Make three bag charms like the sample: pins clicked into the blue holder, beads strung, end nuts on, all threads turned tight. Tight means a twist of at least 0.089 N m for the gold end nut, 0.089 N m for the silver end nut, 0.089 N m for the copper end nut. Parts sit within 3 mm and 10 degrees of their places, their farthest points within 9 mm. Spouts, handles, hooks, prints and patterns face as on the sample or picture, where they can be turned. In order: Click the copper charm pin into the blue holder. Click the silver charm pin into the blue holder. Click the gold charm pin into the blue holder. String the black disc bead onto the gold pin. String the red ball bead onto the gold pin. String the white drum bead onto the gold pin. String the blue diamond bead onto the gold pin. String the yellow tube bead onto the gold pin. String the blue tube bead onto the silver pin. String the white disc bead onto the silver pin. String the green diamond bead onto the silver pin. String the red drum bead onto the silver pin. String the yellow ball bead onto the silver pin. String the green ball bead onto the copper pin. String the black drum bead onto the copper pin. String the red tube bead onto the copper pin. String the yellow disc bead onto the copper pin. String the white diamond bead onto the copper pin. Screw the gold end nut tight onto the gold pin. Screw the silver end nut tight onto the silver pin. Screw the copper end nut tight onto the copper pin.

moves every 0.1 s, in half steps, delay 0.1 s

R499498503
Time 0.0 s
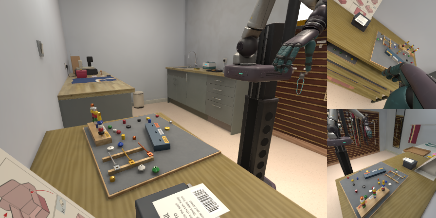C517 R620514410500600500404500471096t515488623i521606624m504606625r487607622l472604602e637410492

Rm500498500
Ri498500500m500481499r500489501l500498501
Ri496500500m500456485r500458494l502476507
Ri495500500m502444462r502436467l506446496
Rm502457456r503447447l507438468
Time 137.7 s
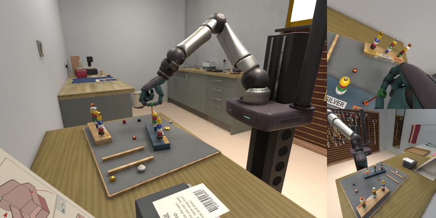C517 R487554432502599490401500488006t518531606i518560608m507544565r490542557l478541552e571462498

R502546499e476512498
R503558501
R502562499
R502562499
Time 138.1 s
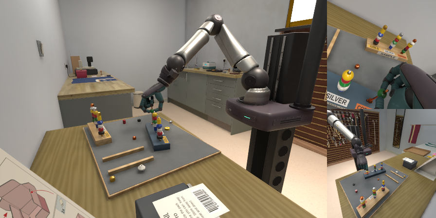C517 R487562432502599490401500488006t518531606i519560608m507544565r490542557l478541552e567464498

R503560498
R503546501
R503528501
hold
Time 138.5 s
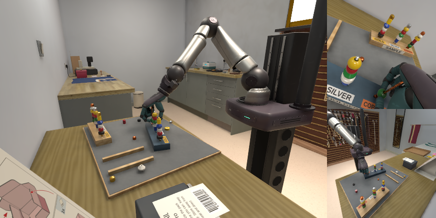C517 R487572432502599490401500488006t518531606i519560608m507544565r490542557l478541552e561467496

hold
hold
Ri500496499
R500494500t500501500i500499500
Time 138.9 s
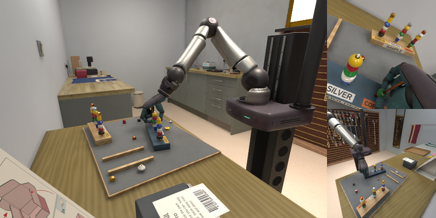C517 R487573432502599490401500488006t518531606i518560608m507544565r490542557l478541552e560468496

R501474502t500499500i500501500e515492503
R501448502t500496500i500503500e531480503
R501418502t500495499i500505499e547470506
R500406504t499491499i499510499m500499504r500498503l500500502e551472508
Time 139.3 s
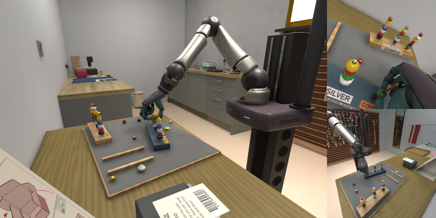C517 R487569432502599490401500488008t518530607i518562608m507544565r490542557l478541552e563466496

R489432522500502500500t499495500i499507499m500500506r500499506l501498505e535488517
R473474542500504500500i499504500m500499507r500499506l500499504e513508523
R457520563500508500500m500500505r500499504e487526526
R450548574500510500500m499500504r500500502l500500502e473536526
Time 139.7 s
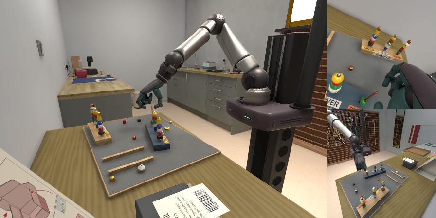C517 R484557436501599490401500490019t517523606i517570607m507544571r490540563l478540556e569463498

R447560578500512500500r500500502e467540528
R449564577500512500500r500500502e466542526
R451560573500512500500r500500502l500500501e468542525
R456556568501510502500e471542521
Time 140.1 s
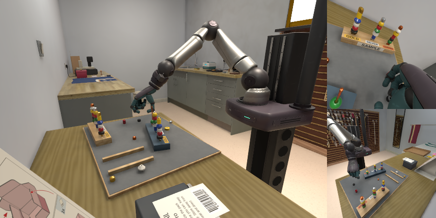C517 R475568450501599489400501496019t517523607i517570608m506544574r490540565l478540558e564470503

R466546554501508502500l501500501
R475538537
R487522518
Rl500499501
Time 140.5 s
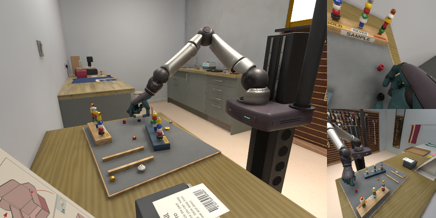C517 R469576459500599489400500501019t517523607i517570608m506544574r490540566l479540559e560477507

hold
R503498501500502500500
hold
hold
R501512502t500505500i500495500
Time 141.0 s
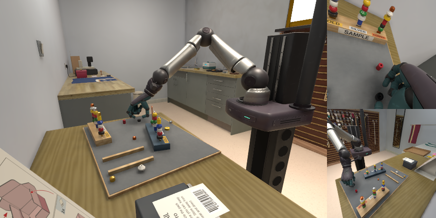C517 R468577459500599490400500501019t517523607i517570608m506544574r490540566l478539560e559478507

R500526504
R501528506i501495500
R500520504t500502500i501495500
Rt500502500i501495500
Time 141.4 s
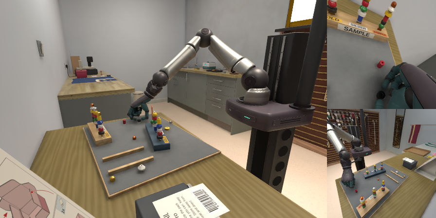C517 R468580460500599490400501502013t517527607i517566608m506544574r490540566l478539560e557479507

R502504499i500495500
Rt500503500i500495500
Rt500503500i500495500
Rt500504500i501495500
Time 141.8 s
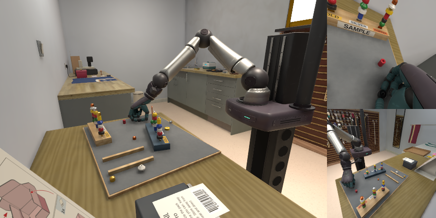C517 R468582460500599490400500502008t517530607i518561608m506544574r490540566l478539560e557479507

Rt500500499i500498499
Rt501502498i501496497m500500497r500500498l500501498
Rr500500497l501500497
Rt501505498i501496498m500500497l501501497
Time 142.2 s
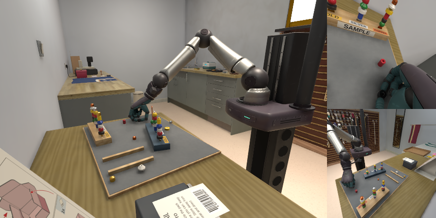C517 R468582460500599490400500502006t517530607i518559608m506544574r490540566l478539560e557479507

Rm501500497r500500497l501501498
Rt499503499m501500497r500500497l500500498
Rm500500497l500500498
R502498499m500500497r500500497l500500498
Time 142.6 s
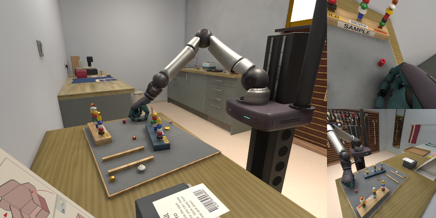C517 R468582460500599490400500502004t518532606i519559608m506544570r490540563l479540556e557479507

hold
Rm500500497r500501498l500501498
hold
hold
R503480498m500501499r500501499
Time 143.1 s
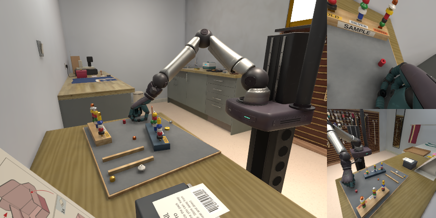C517 R468582460500599490400500502004t518532606i519560608m506544565r490541559l478541553e557479507

R506462494498498501500
R519442476500494500500e528474500
R533434456500488500500
R544430439500484500500
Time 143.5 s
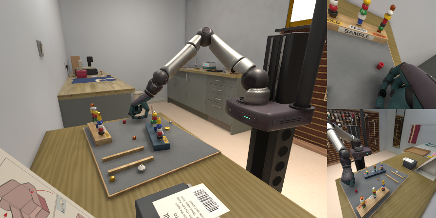C517 R469577459500599489400500500005t518532606i518560608m506545564r490541558l478541553e559477506

R549426431500484500500
R551426428500484500500e535464489
R551426428500482500500
R549432431500482500500
